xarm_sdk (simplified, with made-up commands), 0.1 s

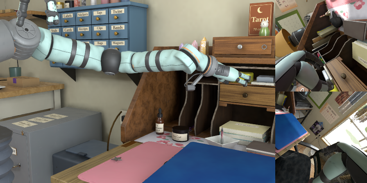R 401 55 1153, 0 0 -100, 100 0 0, 81, tips 13 -10 103, 18 89 104, 3 90 105. L 594 672 983, 0 92 -40, -100 0 0, 46, tips 13 -11 105, 18 -69 105, 4 -69 105. Camera 882 -305 1106, -56 81 -15, 82 57 -1
right.set_servo_cartesian([401.0, 54.6, 1152.9, -179.9, 0.1, 90.0])
right.set_gripper_position(850)
right.move_thumb(12.6, -10.3, 103.3)
right.move_index(17.8, 89.0, 104.3)
right.move_middle(3.4, 89.6, 105.3)
left.set_servo_cartesian([593.9, 672.0, 982.6, 179.5, 66.7, -90.6])
left.set_gripper_position(482)
left.move_thumb(12.8, -10.7, 104.6)
left.move_index(17.7, -68.8, 105.1)
left.move_middle(3.5, -69.1, 105.3)

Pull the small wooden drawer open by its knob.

right.set_servo_cartesian([401.3, 54.8, 1152.6, -179.9, 0.0, 90.0])
left.set_servo_cartesian([593.8, 673.4, 981.3, 179.6, 66.7, -90.5])
left.set_gripper_position(447)
left.move_thumb(12.8, -13.7, 104.6)
left.move_index(17.7, -65.8, 105.1)
left.move_middle(3.5, -66.2, 105.3)
